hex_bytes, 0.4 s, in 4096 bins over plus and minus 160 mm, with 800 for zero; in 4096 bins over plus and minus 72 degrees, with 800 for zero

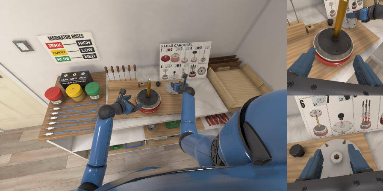R 252 747 657, -11 56 82, 99 0 13, 56. L -51 634 416, 52 56 65, 78 0 -63, 85. Base. Camera 1709, 0 81 59, 100 0 0

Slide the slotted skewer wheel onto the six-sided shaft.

7857F089F7EE7F17FF7D2800800800800800800193800800800
